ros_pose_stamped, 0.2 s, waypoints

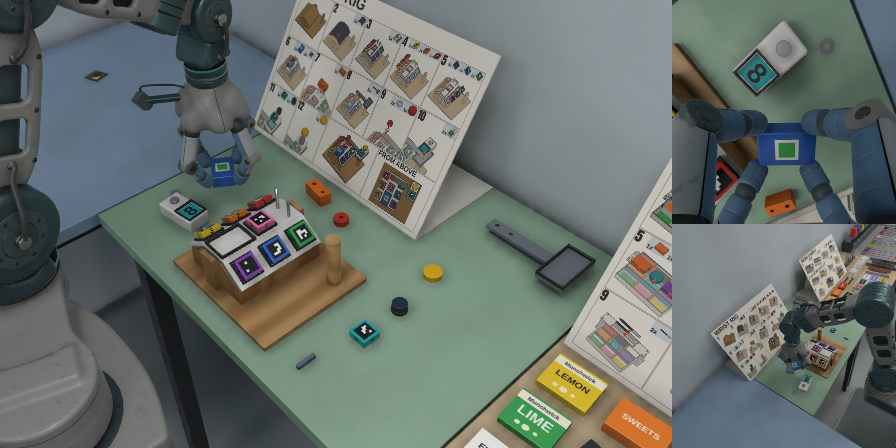R 461 236 83, 1 1 -100, 98 22 1, 50, tips 0 -33 156, 35 0 156, 0 35 157, -36 0 157. Base. Camera 16 -527 747, 49 55 -67, 74 -67 -1
pose: {position: {x: 0.4611, y: 0.2364, z: 0.0826}, orientation: {x: 0.626, y: 0.780, z: 0.006, w: 0.003}}
gripper: {position: 0.0495}
thumb: {thumb_x: 0.0000, thumb_y: -0.0335, thumb_z: 0.1564}
index: {index_x: 0.0345, index_y: 0.0000, index_z: 0.1563}
middle: {middle_x: 0.0000, middle_y: 0.0351, middle_z: 0.1565}
ring: {ring_x: -0.0355, ring_y: 0.0000, ring_z: 0.1568}
base: {forward: 0.0000, left: 0.0000, turn_left: 0.000}

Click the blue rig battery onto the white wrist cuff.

pose: {position: {x: 0.4034, y: 0.1573, z: 0.1092}, orientation: {x: 0.833, y: 0.553, z: 0.001, w: -0.002}}
gripper: {position: 0.0348}
thumb: {thumb_x: 0.0000, thumb_y: -0.0204, thumb_z: 0.1514}
index: {index_x: 0.0144, index_y: 0.0000, index_z: 0.1483}
middle: {middle_x: 0.0000, middle_y: 0.0130, middle_z: 0.1476}
ring: {ring_x: -0.0135, ring_y: 0.0000, ring_z: 0.1478}
base: {forward: 0.0002, left: 0.0000, turn_left: 0.000}
